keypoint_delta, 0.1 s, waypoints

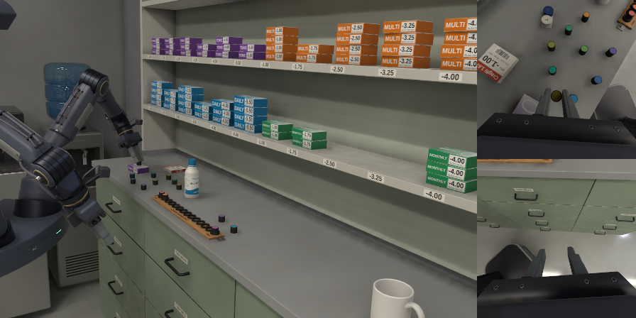R -318 452 1050, 37 87 33, 67 0 -75, 42. L -427 471 1958, 47 86 -22, -43 0 -90, 21. Camera 548, 1 23 97, 100 -4 0

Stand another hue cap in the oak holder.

R500500501500499499499499499 L527500450505499508495499487
